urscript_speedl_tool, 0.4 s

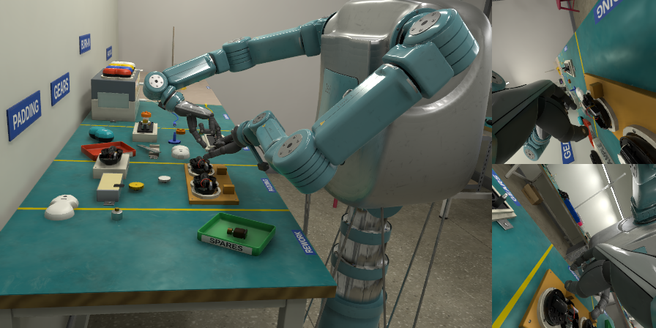R -86 351 1253, 32 92 -23, 95 -30 11, 8, tips 15 39 123, 21 80 125, 7 44 63. L -68 355 1171, -84 52 14, -15 2 -99, 25, tips 15 -19 124, 16 -75 125, 6 -43 74. Base. Camera 431, 3 31 95, 100 -9 0

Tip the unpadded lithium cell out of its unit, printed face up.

speedl(in_tool([-0.103, -0.075, 0.004, 0.48, 0.11, -0.09]), a=5) # right
rq_move(230) # right
set_thumb([0.000, -0.009, 0.001]) # right
set_index([-0.007, -0.025, 0.000]) # right
set_middle([0.000, -0.001, 0.014]) # right
speedl(in_tool([0.013, 0.135, -0.036, -0.25, 0.30, -0.19]), a=5) # left
rq_move(183) # left
set_thumb([0.000, 0.002, 0.000]) # left
set_index([-0.001, -0.002, 0.000]) # left
set_middle([0.000, 0.000, 0.000]) # left
set_base([0.000, 0.000, 0.000])
